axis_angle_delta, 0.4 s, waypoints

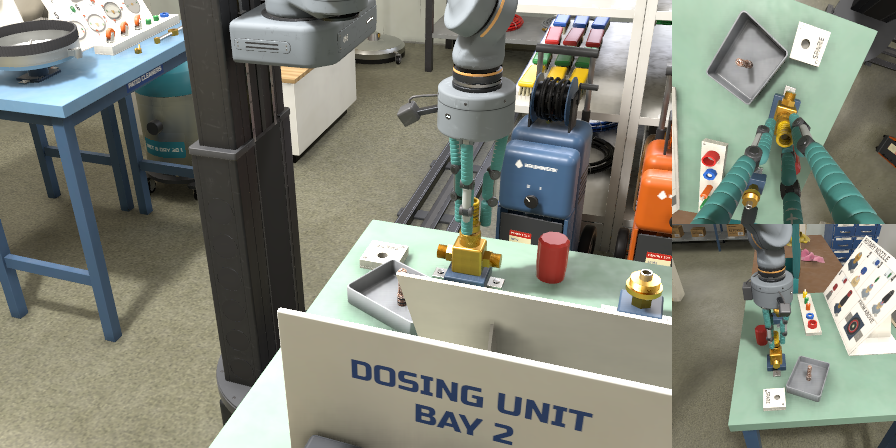R 489 -394 106, 0 0 -100, -85 52 0, 26. Camera 694 -1343 654, -35 80 -50, 93 37 -5

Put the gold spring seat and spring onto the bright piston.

position: 0.0 0.0 -0.4; rotation: -0.78 -0.43 0.45 0.2; gripper: 2.3
